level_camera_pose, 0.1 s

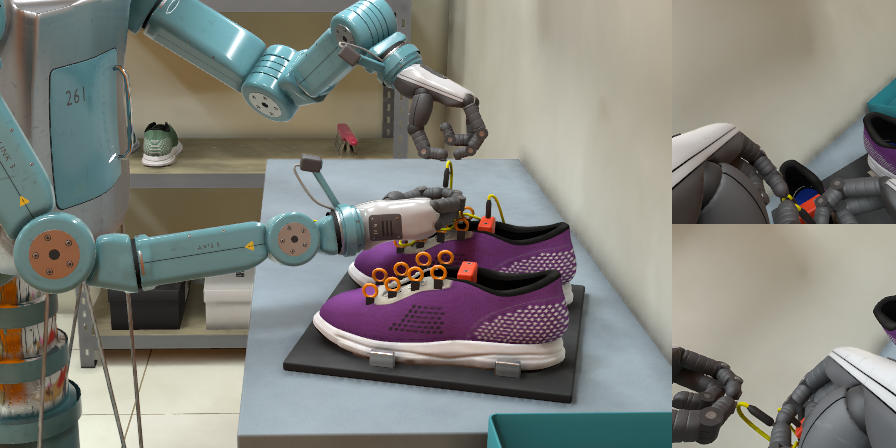R 148 407 1387, 63 -9 77, 77 -4 -63, 0, tips 17 39 106, 19 51 108, 7 44 64. L 151 369 1393, 9 94 -34, -95 18 24, 0, tips 18 -36 106, 19 -58 107, 6 -43 70. Base. Camera 555, 0 31 95, 100 -1 0
R537602597563491577577496437000t500500500i500500500m500500500 L538592598509594466405518524000t500500500i500500500m500500500 B500500500

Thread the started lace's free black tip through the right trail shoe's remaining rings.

Rt502511494i502489493m500501499 L538592598509594466405518524007t500505501i499496500m500499504
